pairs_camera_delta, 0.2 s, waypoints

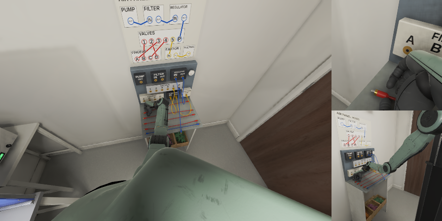R -177 18 1028, -42 69 59, -39 -72 57, 11, tips 22 35 129, 24 78 130, 8 52 90, -13 48 79. Base. Head -65 52. Camera 1625, 0 -62 -79

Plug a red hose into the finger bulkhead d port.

position x=-4 y=+6 z=+5 rotation rx=+0.1 ry=+0.1 rz=+0.1 grip=-1 index index_x=+0 index_y=+0 index_z=+0 middle middle_x=+0 middle_y=+0 middle_z=+0 ring ring_x=+0 ring_y=+0 ring_z=+0 | base forward=+0 left=+0 turn_left=+0.0 | head pan=+0.1 tilt=+0.0
